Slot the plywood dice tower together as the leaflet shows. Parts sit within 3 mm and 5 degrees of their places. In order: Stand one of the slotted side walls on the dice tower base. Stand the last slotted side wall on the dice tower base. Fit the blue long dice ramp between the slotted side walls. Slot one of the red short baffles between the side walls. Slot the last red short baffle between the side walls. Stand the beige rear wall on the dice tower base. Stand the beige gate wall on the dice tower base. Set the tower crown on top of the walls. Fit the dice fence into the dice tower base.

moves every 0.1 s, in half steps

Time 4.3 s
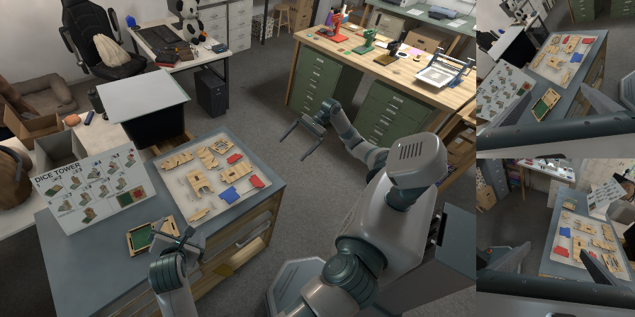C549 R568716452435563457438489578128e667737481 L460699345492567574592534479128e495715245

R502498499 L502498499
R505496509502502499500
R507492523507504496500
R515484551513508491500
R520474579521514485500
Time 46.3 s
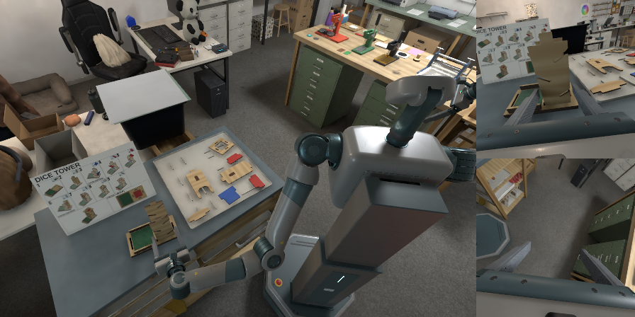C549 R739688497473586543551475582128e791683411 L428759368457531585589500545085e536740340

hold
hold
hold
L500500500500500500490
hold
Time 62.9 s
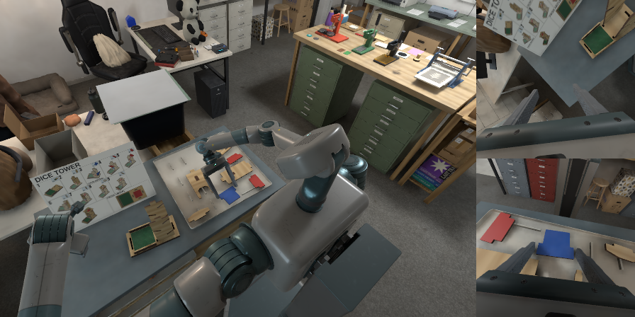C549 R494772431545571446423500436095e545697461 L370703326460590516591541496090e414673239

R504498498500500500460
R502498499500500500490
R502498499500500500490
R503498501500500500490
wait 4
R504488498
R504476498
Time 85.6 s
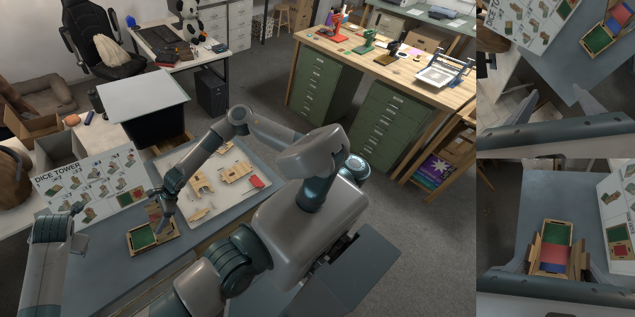C549 R417750376455586476454500589097e510659439 L370703326460590516591541496090e414672239

hold
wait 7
R504496500
Le498510505
Le497520508
Le496530513
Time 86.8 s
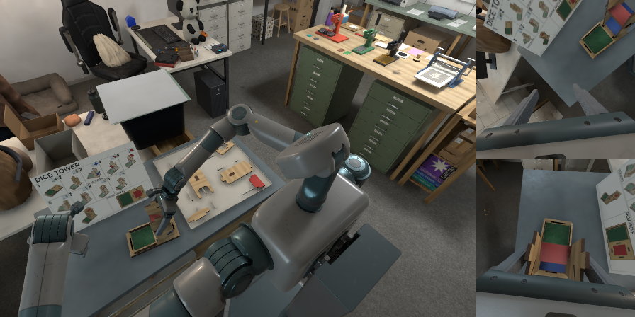C549 R417750376455586477454501589110e511659439 L370703326460590516591541496090e414674239

L504498498e495534516
Le494538519
Le494546523
Le494552528
Le494556532
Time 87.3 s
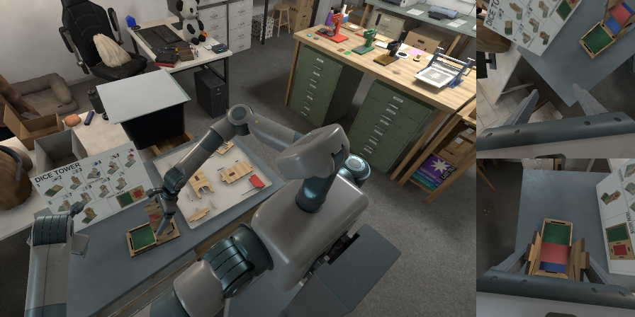C549 R417750376455586477454501589110e511659439 L370703326460590516591541496090e413682243

Le494558537
Le494560541
Le495556543
hold
hold
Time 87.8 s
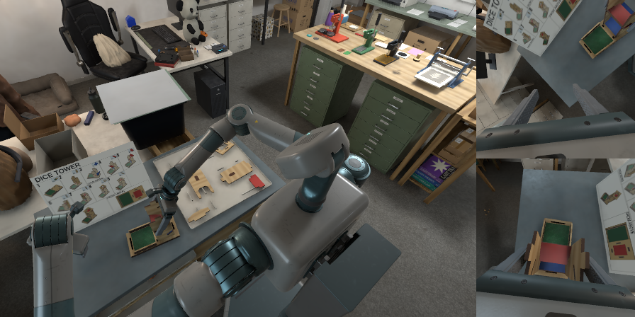C549 R417750376455586477454501589110e511659439 L370703326460590516591541496090e412694250

hold
hold
hold
R495494494
R486490489
R468478481
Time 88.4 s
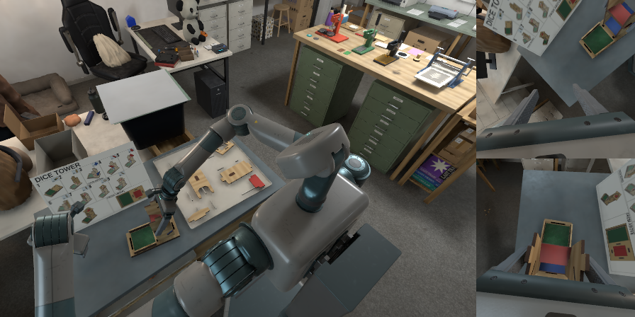C549 R416749375455586476454501589110e510659438 L370703326460590516591541496090e412694251

R452466473 L505498502500500500516
R441458467 L515500512502500495500e495484498
R435450466503502501500 L528502528505502488500e492460488
R438438475503506501500 L553506556510506479500e486424482
R449424492503512501500 L578510579511508470500e481406485
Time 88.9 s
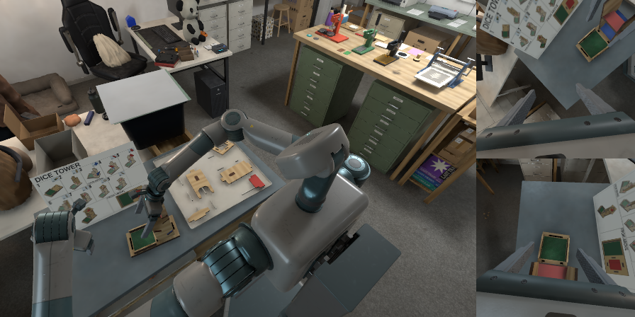C549 R405742369455587477455500589110e504657429 L373704331465592518593537496106e411689250

R473410518501520502500 L599512593515510463500e478410500
R498404541500526500500 L611514599515512459500e475454526
R526402565500530500500 L617514602517516458500e474502551
R548406581502532499500 L623512606515518459500e472530568
R567416592502530499500 L628510606513520460500e472550586
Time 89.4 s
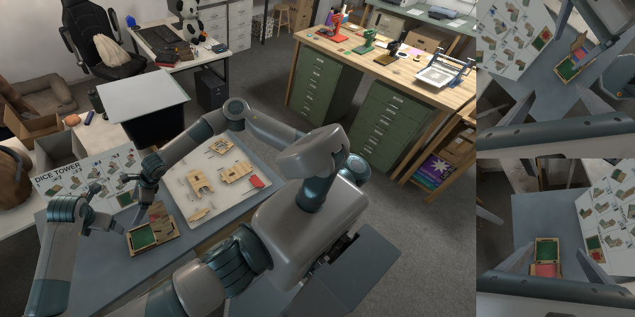C549 R404724378452587486471500596110e507643431 L393708350491596528599512490106e406680255

R580424596502528499500 L633506603512524462500e474544590
R589432601502526499500 L634502600511526463500e476546598
R595438602501526497500 L635498598508526467500
R599444602501524497500 L632494597507526470500e482546615
R602450603501522497500 L631492595505528475500e483532616
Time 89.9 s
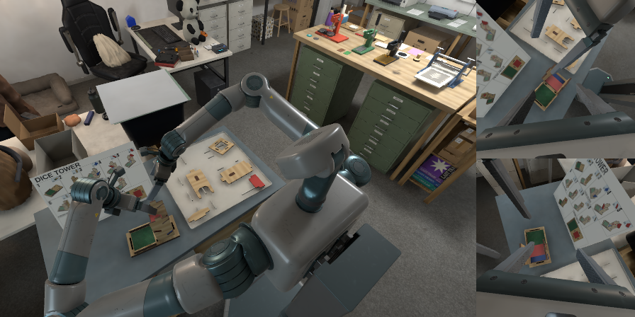C549 R421710398451587496490499599110e523627445 L419709370520592533596489474106e401690276

R602454603501522497500 L630490593504528478500e487526625
R603456602501522497500 L629488591503530480500
R604458604501522497500e605460557 L629488591503530483500e497526640
R606460603501520497500e608464553 L627488590500530487500e501508639
R606462603501520497500e610470549 L627492590500528491500e508504644
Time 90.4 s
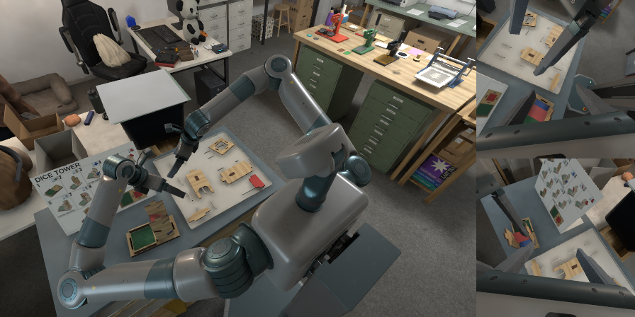C549 R441701419452587504505498600110e544618458 L445707389538588528586477455106e399694302

R606462603501520497500e613476546 L624494590499528494500
R606466603501520497500e617482544 L626500589500528496500
R606466603502520499500e618484539 L623504588499528498500
R605468601502520499500e618488534 L623512588500526500500
R607468600501520497500e620492529 L622518586499526503500e547492637
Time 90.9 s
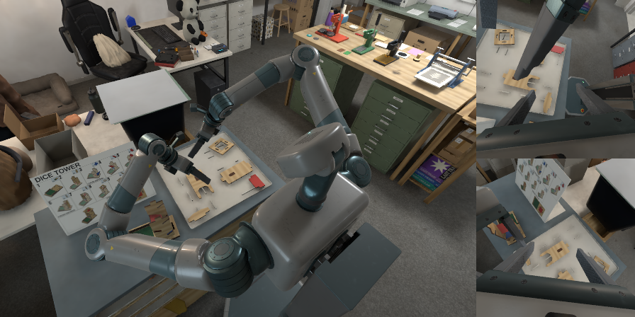C549 R461694440453588511519498598110e568613466 L469708407545587519575474439106e405696333

R608470602501522497500e620498524 L619528585498524505500e549484628
R608468602501522497500e620502520 L618536582499524507500
R608470602501522497500e618506516 L614548579499522507500
R608470602502522499500e617508510 L612558575500522509500
R607472600501522497500e614512507 L608568571500520509500
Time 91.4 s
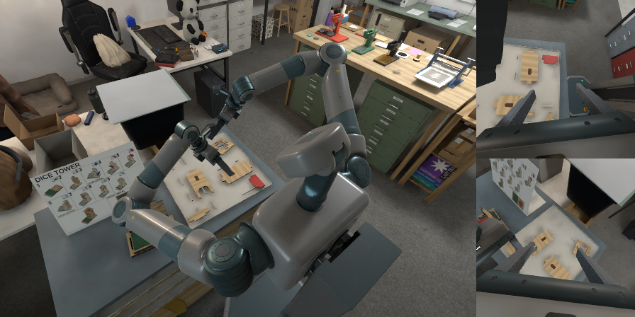C549 R483688461456588518533497594110e593613470 L492716424544589509565476428106e417695358

R607472600501522497500e611514502 L606574567501518511500
R606472599501522497500e605516498 L602582565501516511500
R608472598502522499500e603520495 L599588562502516513500
R608472598502524499500e597522493 L594596558502514513500
R606472599502524499500e591524490 L592602552502514513500
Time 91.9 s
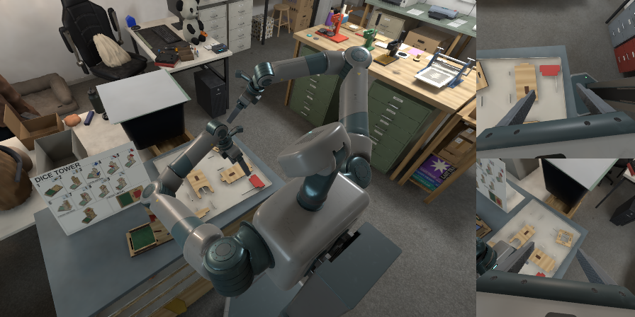C549 R504683482460588525547497588110e616616470 L513733438538593504557480420106e435700376

R607472600501524497500e584524489 L588606550502512513500
R606474599501524497500e579524487 L583608550504512512500
R608472598501526497500e573524485 L579610545504510512500
R608472598503526496500e566524484 L574608541504510512500
R606472594503526496500e558524486 L559590533504508512500
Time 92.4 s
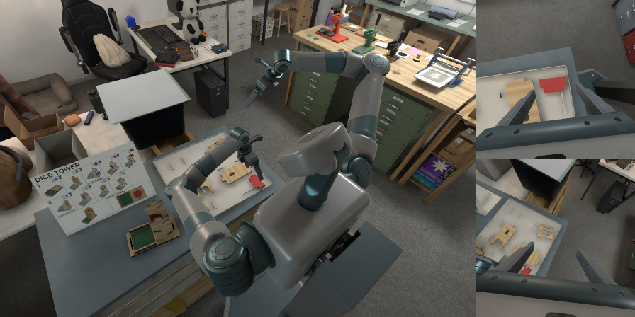C549 R526678503465588531561496579110e633621467 L530755448530595501551485416106e454706386

R600472591504524498500e549520486 L544568525
R583478575502520499500 L525542514503504505500
R562482556502516499500 L512522505
R540488534
hold
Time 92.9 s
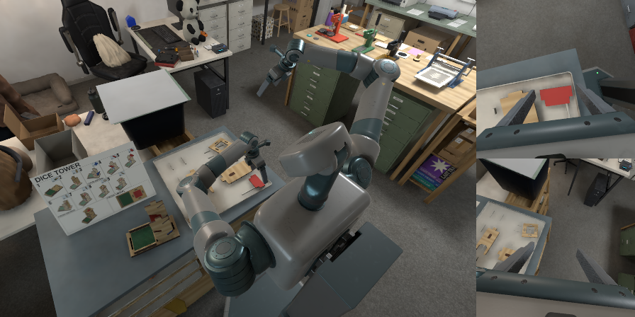C549 R542674518470588536571495570110e641624464 L536764452526597501549488414106e461708388

hold
hold
hold
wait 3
R497496495 L498498496
R495496494 L497498495
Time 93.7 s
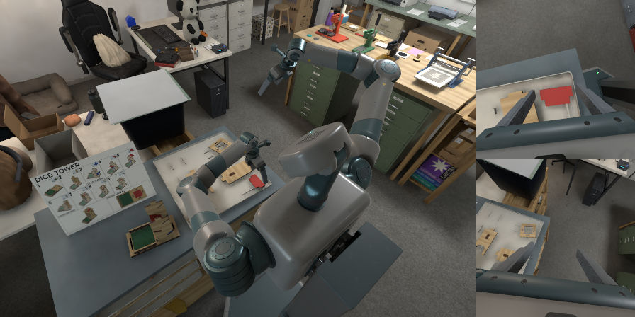C549 R543674519471588537572495570110e642625464 L536764452526597501549488414106e461709388

hold
hold
L498498496
hold
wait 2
L501502497502498499500
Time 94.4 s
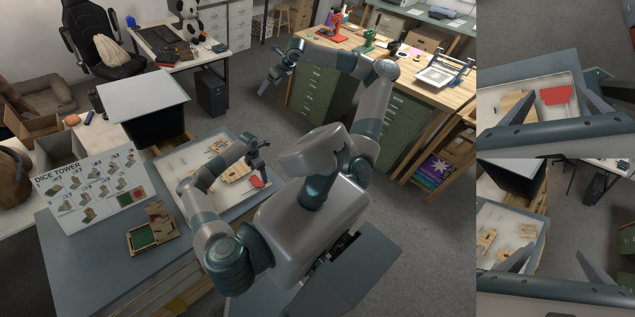C549 R543674518471588537572495570110e642624464 L536764451526597501549488414106e461709388

L501506497
L500512496501498497500
L500512496503500496500
L500514496
L500512496503500496500
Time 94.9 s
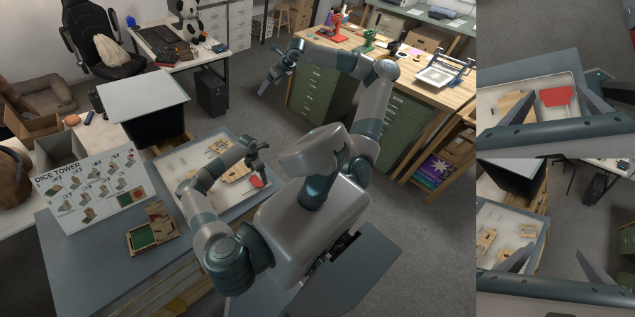C549 R543674518471588537572495570110e641624464 L536767451528596503550488414106e460711387

L500512496
L501512497501498497500
L501512497
L501514497
L501514497502500499500
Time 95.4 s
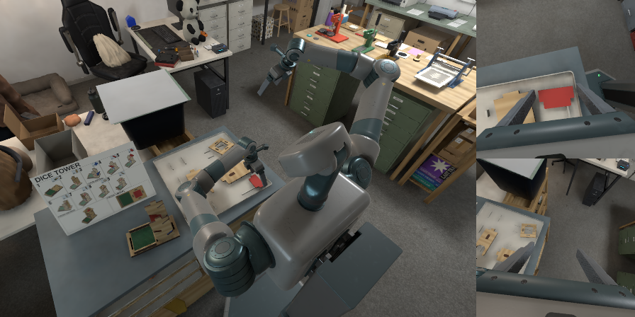C549 R543674518471588537572495570110e642624464 L536770451529596503550488414106e460713385

L501512497
L501512497
L501508497
L499506498
hold
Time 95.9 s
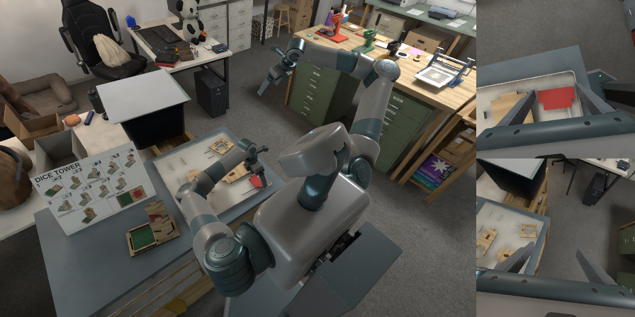C549 R543674518471588537572495570110e642624464 L536772451529596504550488414106e460714385

L499500498500500500460
L499500498500500500460
L501498497500500500490
L500498496500500500490
L500498496500500500490
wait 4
L501488497
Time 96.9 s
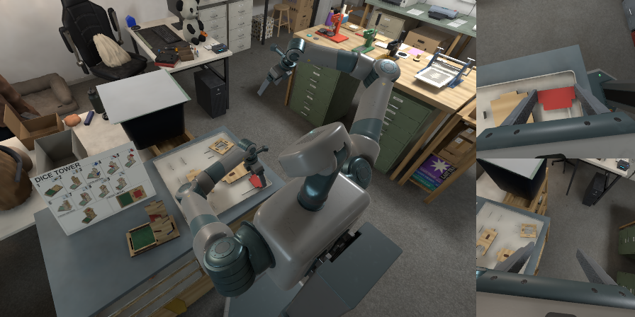C549 R543674518471588537572495570110e642624464 L536772451529596504550488414095e460714385

L499476498
L496452496
L487432493502500499500
L471414483
L455402473503500496500
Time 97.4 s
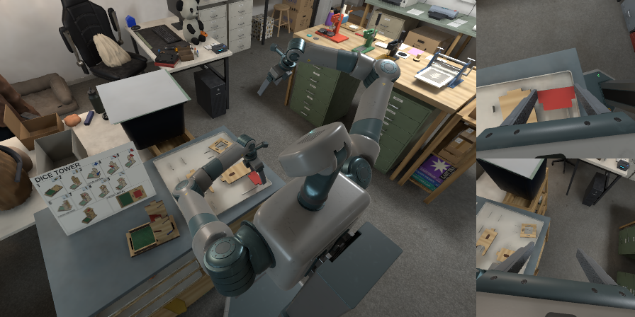C549 R543674518471588537572495570110e642624464 L535763450529596504550489414095e457710386

L435398461503500496500
L421400450504500494500
L410408442504502494500
L404416434504502494500e408478442
L399424430504502494500e407480433
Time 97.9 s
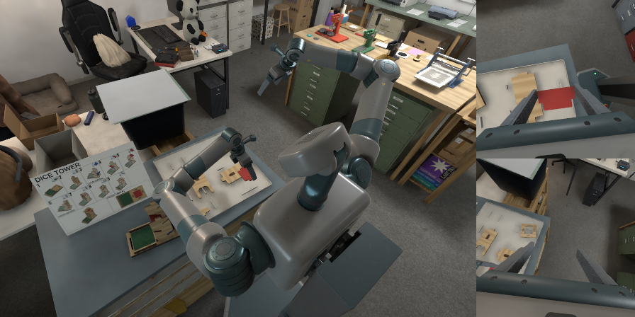C549 R542674518471588537572495570110e642624464 L519744441533594508550490414095e439703378

R500498496 L397432425504502494500e408486421
L395440421505500493500
L393446417505500493500
L394452415505500493500
L394456415507502492500
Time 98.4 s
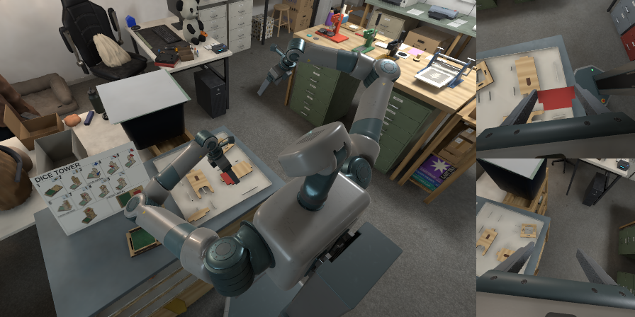C549 R542674518471588537572495570110e642624464 L498732426537592512549491413095e420700359

L393460413508502489500
L393462413508502489500
L391464414510502488500
L391468414512502487500
L390472417512502485500
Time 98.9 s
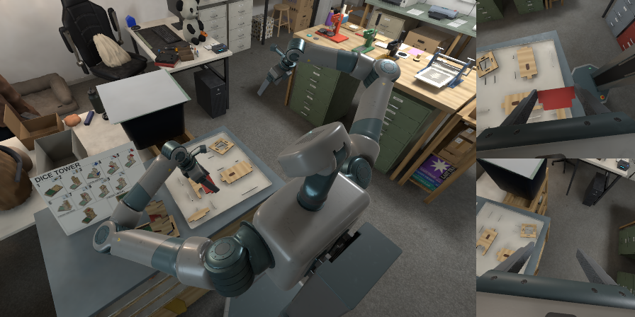C549 R542674518471588537572495570110e642624464 L477724410544588517548493412095e405698332

L389474418513502482500
L388482420517502480500
L388492425519502479500
L393508431520502478500
L404520439519500479500
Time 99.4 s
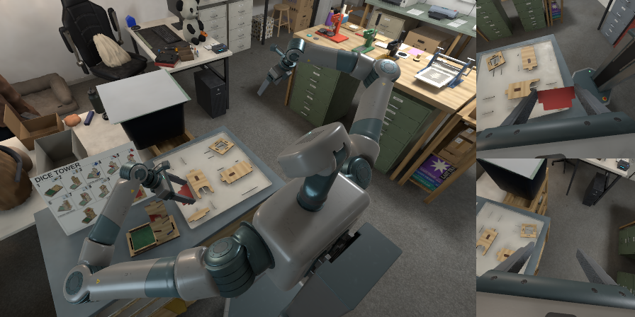C549 R542674518471588537572495570110e642624464 L454721394556578526546497411095e400697298

L424530451514500484500
L444534465511500490500
L465530480
L480522488
L492512493500500500500
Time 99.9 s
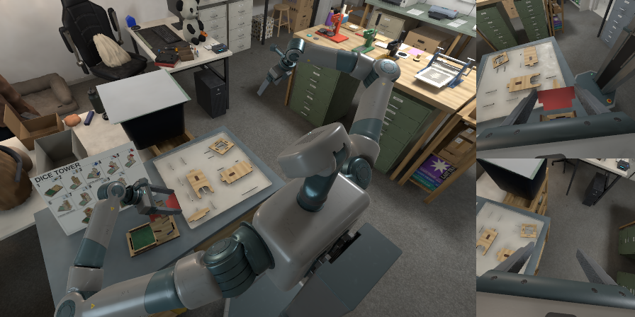C549 R542674518471588537572495570110e642624464 L443728388562572532545500411095e402698283

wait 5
L501498497
hold
hold
hold
hold
L502498499
hold
hold
L500500500
L497504499
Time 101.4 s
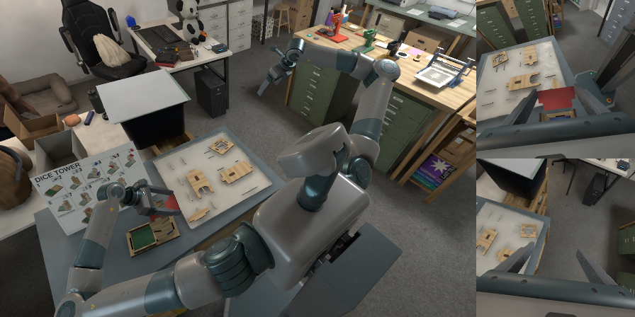C549 R542674518471588537572495570110e642624464 L442728387562572532545500411095e402698283

L491508496501500497500
L485514492
L477516489
L473518487
L472518485
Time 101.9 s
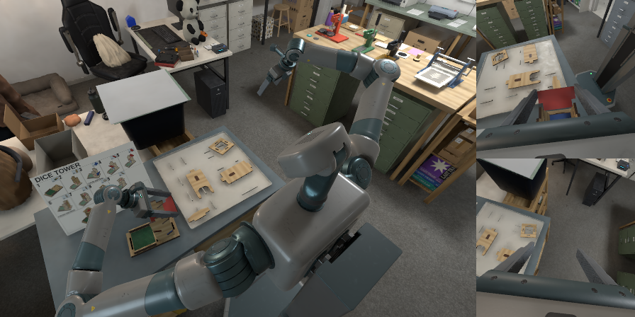C549 R542674518471588537572495570110e642624464 L439731386563571532545500411095e403699281

L472518485
L474516484
L474516484
L476516483
L476520483
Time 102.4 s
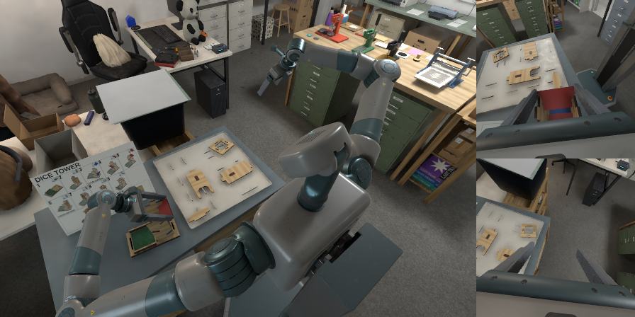C549 R543674518471588537572495570110e642624464 L434734384563570533546501411095e403699278

L476522483
L477522485
L479522486
L482520487
hold
